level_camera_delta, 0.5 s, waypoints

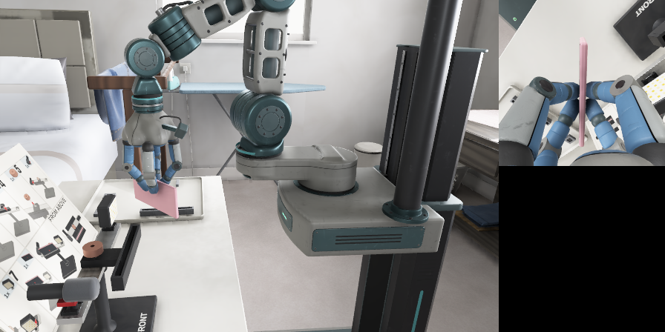R -199 315 724, 0 100 1, -99 0 -12, 11, tips 0 -14 157, 16 0 157, 0 16 157, -15 0 157. Base. Camera 533, 1 35 94, 100 -2 0

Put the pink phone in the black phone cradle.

R502449339500573500489t500513493i483500491m501481490r516500490 B500500500
